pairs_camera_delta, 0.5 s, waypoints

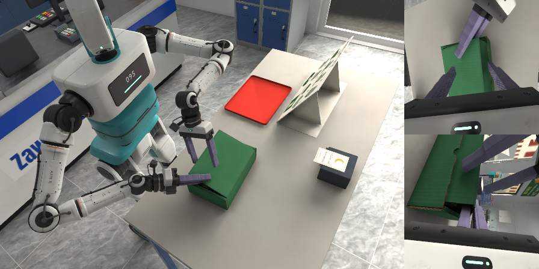R 19 166 1088, 97 -5 22, 17 -53 -83, 7. L 11 104 1112, 25 87 43, -78 -8 62, 90. Base. Camera 1818, -12 -65 -75

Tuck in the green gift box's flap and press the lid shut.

R: position x=-2 y=+2 z=+4 rotation rx=+0.3 ry=-0.9 rz=+0.2 grip=-7 | L: position x=-11 y=-6 z=+9 rotation rx=+7.4 ry=-10.4 rz=+7.7 | base forward=+0 left=+0 turn_left=+0.0
